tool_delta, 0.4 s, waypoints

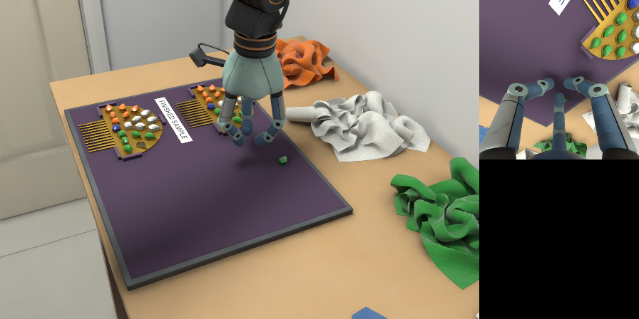R 32 474 643, 0 100 0, 80 0 59, 20, tips 0 -18 147, 15 9 147, -15 9 146. Base. Camera 1335, 2 63 77, 100 -3 0

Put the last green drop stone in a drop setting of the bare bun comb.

R454538502500500451501t500500500i500500500m499500500 B500500500
